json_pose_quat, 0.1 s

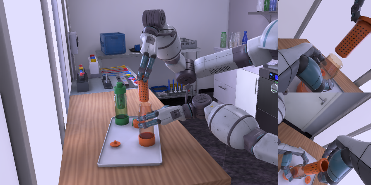R 706 -348 321, 25 -18 -95, 51 86 -3, 46, tips 21 24 153, 30 90 154, 6 90 154. L 703 -356 124, 46 -82 -35, -87 -49 -3, 54, tips 27 -20 153, 31 -94 155, 5 -95 155. Camera 1197 619 576, -41 -86 -29, -89 45 -5
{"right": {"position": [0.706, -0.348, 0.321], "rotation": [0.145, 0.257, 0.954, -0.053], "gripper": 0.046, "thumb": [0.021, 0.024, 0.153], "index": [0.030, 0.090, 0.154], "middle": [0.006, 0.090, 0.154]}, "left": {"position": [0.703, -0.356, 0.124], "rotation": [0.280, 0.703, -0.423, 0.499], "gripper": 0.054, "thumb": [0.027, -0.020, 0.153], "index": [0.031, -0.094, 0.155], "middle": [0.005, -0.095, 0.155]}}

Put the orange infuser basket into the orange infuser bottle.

{"right": {"position": [0.699, -0.351, 0.318], "rotation": [0.140, 0.257, 0.955, -0.055], "gripper": 0.031, "thumb": [0.022, 0.037, 0.151], "index": [0.030, 0.081, 0.153], "middle": [0.006, 0.086, 0.153]}, "left": {"position": [0.704, -0.356, 0.120], "rotation": [0.282, 0.706, -0.421, 0.495], "gripper": 0.039, "thumb": [0.028, -0.055, 0.145], "index": [0.030, -0.069, 0.149], "middle": [0.006, -0.082, 0.151]}}
